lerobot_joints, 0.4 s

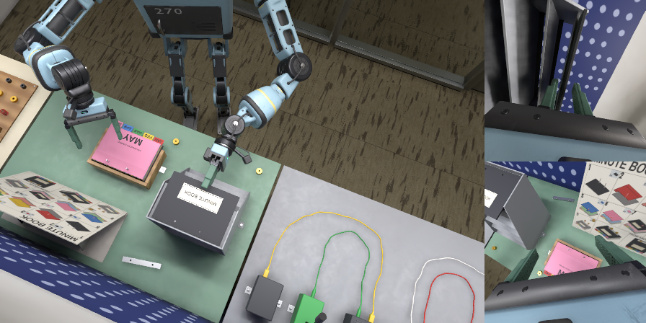R joints 88 41 -51 102 -120 89 33, 594 -223 318, 57 15 -81, 26 -96 0, 110. L joints 75 29 -65 83 -16 -26 -13, 720 98 263, 92 -38 -2, 2 -1 100, 28. Torso joints 483. Base. Camera 996 189 1324, -32 2 -95, 0 100 2
{"right_j1.pos": 87.8, "right_j2.pos": 41.4, "right_j3.pos": -50.7, "right_j4.pos": 101.9, "right_j5.pos": -120.3, "right_j6.pos": 89.2, "right_j7.pos": 32.8, "right_grip.pos": 100, "left_j1.pos": 74.8, "left_j2.pos": 28.5, "left_j3.pos": -65.5, "left_j4.pos": 83.0, "left_j5.pos": -15.6, "left_j6.pos": -25.6, "left_j7.pos": -13.1, "left_grip.pos": 25, "t1.pos": 482.8, "forward.pos": 0.0, "left.pos": 0.0, "turn_left.pos": 0.0}

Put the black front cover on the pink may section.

{"right_j1.pos": 87.8, "right_j2.pos": 41.4, "right_j3.pos": -50.7, "right_j4.pos": 101.8, "right_j5.pos": -120.3, "right_j6.pos": 89.1, "right_j7.pos": 32.8, "right_grip.pos": 100, "left_j1.pos": 74.8, "left_j2.pos": 28.5, "left_j3.pos": -65.5, "left_j4.pos": 83.0, "left_j5.pos": -15.6, "left_j6.pos": -25.7, "left_j7.pos": -13.2, "left_grip.pos": 0, "t1.pos": 482.8, "forward.pos": 0.1, "left.pos": 0.1, "turn_left.pos": 0.0}
